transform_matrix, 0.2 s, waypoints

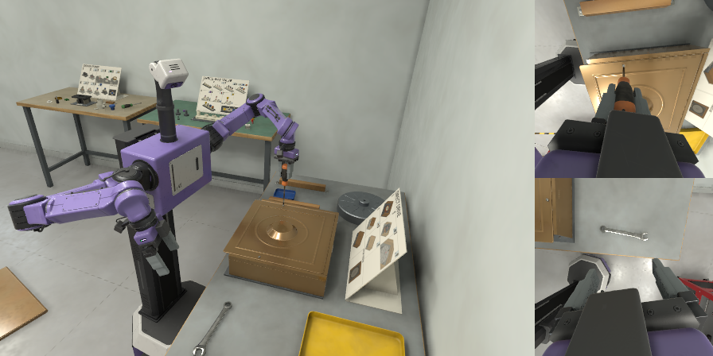R 378 -408 274, 34 16 -93, 42 -91 0, 94. L 446 263 255, 1 -1 -100, 100 -10 1, 30. Base. Camera 942 -961 941, -38 80 -47, 89 45 3
right matrix: 0.841 0.423 0.339 0.378 0.392 -0.906 0.157 -0.408 0.373 0.000 -0.928 0.274; gripper: 0.094
left matrix: 0.097 0.995 0.012 0.446 0.995 -0.097 -0.006 0.263 -0.005 0.013 -1.000 0.255; gripper: 0.030
base: 0.000 0.000 0.000

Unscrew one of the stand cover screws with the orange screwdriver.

right matrix: 0.841 0.423 0.339 0.377 0.392 -0.906 0.158 -0.408 0.374 0.000 -0.928 0.274
left matrix: 0.582 0.813 0.007 0.445 0.813 -0.582 -0.011 0.263 -0.005 0.012 -1.000 0.257; gripper: 0.000
